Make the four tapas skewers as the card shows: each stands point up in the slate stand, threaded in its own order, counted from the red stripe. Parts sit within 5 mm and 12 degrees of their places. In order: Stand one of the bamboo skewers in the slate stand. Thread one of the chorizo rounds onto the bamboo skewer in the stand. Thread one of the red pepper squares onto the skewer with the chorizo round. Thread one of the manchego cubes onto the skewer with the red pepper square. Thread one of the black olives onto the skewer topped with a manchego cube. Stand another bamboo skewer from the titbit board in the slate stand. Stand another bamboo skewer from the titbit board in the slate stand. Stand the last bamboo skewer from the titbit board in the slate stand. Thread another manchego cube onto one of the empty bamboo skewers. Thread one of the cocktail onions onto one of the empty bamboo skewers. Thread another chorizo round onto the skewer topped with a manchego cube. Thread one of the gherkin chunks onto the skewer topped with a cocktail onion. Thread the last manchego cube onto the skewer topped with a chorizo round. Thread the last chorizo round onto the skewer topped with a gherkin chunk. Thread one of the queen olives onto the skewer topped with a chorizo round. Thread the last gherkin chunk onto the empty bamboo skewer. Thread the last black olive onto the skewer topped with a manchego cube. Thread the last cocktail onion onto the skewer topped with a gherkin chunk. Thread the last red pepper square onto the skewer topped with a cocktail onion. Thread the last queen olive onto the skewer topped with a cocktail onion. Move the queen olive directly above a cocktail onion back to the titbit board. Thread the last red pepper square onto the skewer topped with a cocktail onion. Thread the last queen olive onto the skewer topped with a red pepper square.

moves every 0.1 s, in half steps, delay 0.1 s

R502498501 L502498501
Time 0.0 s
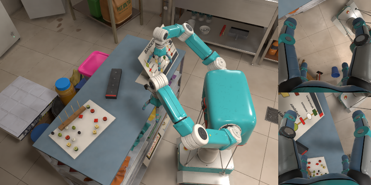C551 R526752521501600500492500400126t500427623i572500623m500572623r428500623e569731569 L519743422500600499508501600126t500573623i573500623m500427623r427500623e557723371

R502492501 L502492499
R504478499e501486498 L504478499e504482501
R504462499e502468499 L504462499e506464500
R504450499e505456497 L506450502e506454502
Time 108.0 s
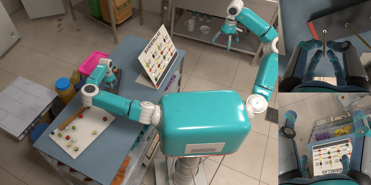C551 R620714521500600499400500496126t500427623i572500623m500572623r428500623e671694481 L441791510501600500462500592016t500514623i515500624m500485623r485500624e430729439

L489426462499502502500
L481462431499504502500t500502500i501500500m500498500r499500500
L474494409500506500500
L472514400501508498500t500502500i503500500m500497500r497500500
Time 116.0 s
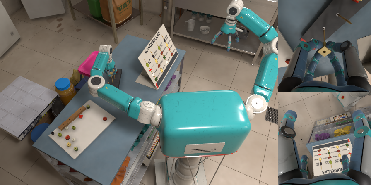C551 R621714521500600499400500496126t500427623i572500623m500572623r428500623e671694481 L441784527500600500509500600015t500513622i514500623m500485623r486500623e437732455

L498532499
L498542499
L498546499
L499546498t500493497i487500494m501513494r513500494
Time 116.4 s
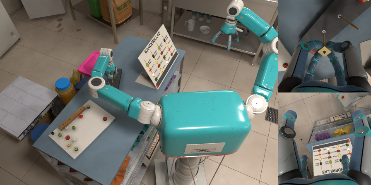C551 R621714521500600499400500496126t500427623i572500623m500572623r428500623e671694481 L441793527500600500509500600015t500513622i514500623m500485623r486500623e437735455

L499546498t500497499i496500498m500505498r505500498
L498544499t500501500i501500500m500499500r499500500
L498530499t500502500i502500500m500498500r498500500
L501512498t500503500i503500500m500497500r497500500
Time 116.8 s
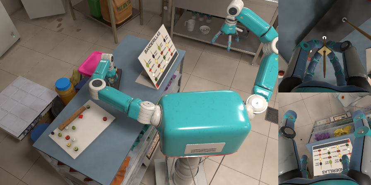C551 R620714521500600499400500496126t500427623i572500623m500572623r428500623e671694481 L440803527500600500509500600018t500515623i515500623m500484623r484500624e437739456

hold
hold
Lt500502500i502500500r498500500
L500496500
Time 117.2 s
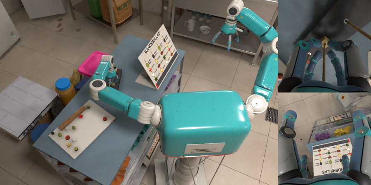C551 R620714521500600499400500496126t500427623i572500623m500572623r428500623e671694481 L440804527500600500509500600023t500518623i518500623m500481623r482500624e437740456

hold
L501494498
L501476498
L501452498
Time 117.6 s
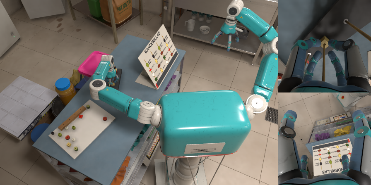C551 R620714521500600499400500496126t500427623i572500623m500572623r428500623e671694481 L440804527500600500509500600024t500519623i519500623m500481623r481500624e437739456

L501424498
L499404496
L492402483500498500500
L484416465t500501500i501500500m500499500
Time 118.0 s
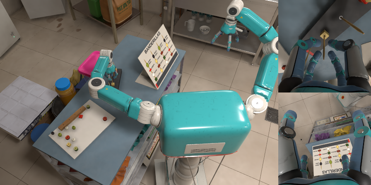C551 R621714521500600499400500496126t500427623i572500623m500572623r428500623e671694481 L440788527500600500509500600024t500519623i519500623m500481623r481500624e436732454

L469454438500496500500
L458488415500494500500t500501500
L453506403498492499500m500499500
L453510403499492498500t500501500i501500500m500499500r499500499
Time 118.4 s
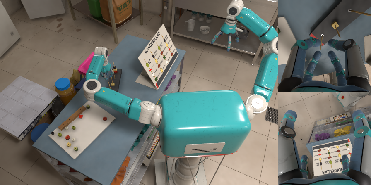C551 R620714521500600499400500496126t500427623i572500623m500572623r428500623e671694481 L433780513499600500505500600026t500520623i520500623m500480623r481500624e430726438

L454512405501494498500
L454514405500494500500t500501500i501500500m500499500
L454516405500494500500r499500500
L452516405500494500500t500501500i501500500m500499500r499500500
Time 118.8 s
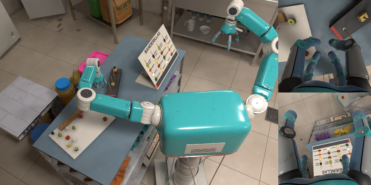C551 R620714521500600499400500496126t500427623i572500623m500572623r428500623e671694481 L422784490500600500500500600028t500521623i521500623m500479623r480500623e429718419

L452516405500494500500
L454516405500494500500t500501500i501500500m500499500r499500500
L454516405500494500500e519468443
L454516407500494500500t500501500i501500500m500499500r499500500
